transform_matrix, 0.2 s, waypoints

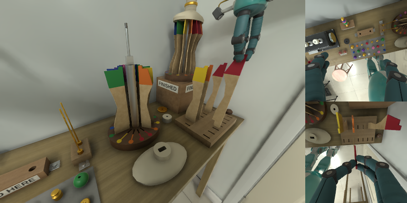R 402 -353 1041, -12 -10 -99, 30 -95 6, 0, tips 0 -8 145, 12 8 146, -12 7 146. L 340 322 1126, 1 0 -100, 0 -100 0, 126, tips 0 75 145, 12 -74 147, -12 -74 147. Base. Head -19 27. Camera 195 -30 1054, 84 -29 -45, -32 -95 0
right matrix: 0.945 0.302 -0.122 0.402 0.291 -0.951 -0.101 -0.353 -0.147 0.060 -0.987 1.041; gripper: 0.000; thumb: 0.000 -0.008 0.145; index: 0.012 0.008 0.146; middle: -0.012 0.007 0.146
left matrix: 1.000 0.002 0.009 0.340 0.002 -1.000 -0.005 0.322 0.009 0.005 -1.000 1.126; gripper: 0.126; thumb: 0.000 0.075 0.145; index: 0.012 -0.074 0.147; middle: -0.012 -0.074 0.147
base: 0.000 0.000 0.000
head: -0.330 0.471

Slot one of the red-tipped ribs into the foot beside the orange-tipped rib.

right matrix: 0.969 0.210 -0.131 0.402 0.199 -0.976 -0.089 -0.343 -0.147 0.060 -0.987 1.046; thumb: 0.000 0.013 0.133; index: 0.012 -0.008 0.138; middle: -0.012 -0.009 0.138
left matrix: 1.000 0.002 0.010 0.340 0.002 -1.000 -0.005 0.322 0.010 0.005 -1.000 1.127
head: -0.329 0.469
